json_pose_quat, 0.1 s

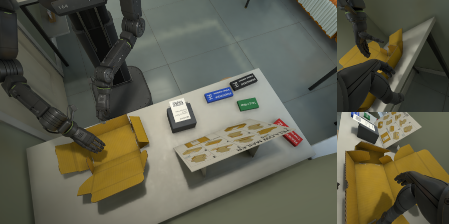R 564 -160 869, -3 -2 -100, 76 65 -4, 81, tips 12 -17 100, 17 95 101, 3 96 102, -11 96 99, -24 94 81. L 421 -94 796, 18 -10 -98, -85 48 -20, 50, tips 13 -8 104, 20 -71 105, 6 -71 105, -8 -34 56, -18 -33 50. Base. Camera 899 61 1740, -36 14 -92, 37 93 0
{"right": {"position": [0.564, -0.160, 0.869], "rotation": [0.010, -0.419, -0.908, 0.018], "gripper": 0.081, "thumb": [0.012, -0.017, 0.100], "index": [0.017, 0.095, 0.101], "middle": [0.003, 0.096, 0.102], "ring": [-0.011, 0.096, 0.099], "little": [-0.024, 0.094, 0.081]}, "left": {"position": [0.421, -0.094, 0.796], "rotation": [0.053, -0.502, 0.859, -0.088], "gripper": 0.050, "thumb": [0.013, -0.008, 0.104], "index": [0.020, -0.071, 0.105], "middle": [0.006, -0.071, 0.105], "ring": [-0.008, -0.034, 0.056], "little": [-0.018, -0.033, 0.050]}, "base": [0.000, 0.000, 0.000]}

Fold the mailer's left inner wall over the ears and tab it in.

{"right": {"position": [0.561, -0.178, 0.872], "rotation": [0.017, -0.508, -0.861, 0.026], "thumb": [0.012, -0.019, 0.098], "index": [0.017, 0.097, 0.099], "middle": [0.003, 0.098, 0.100], "ring": [-0.011, 0.099, 0.097], "little": [-0.024, 0.095, 0.080]}, "left": {"gripper": 0.051}}
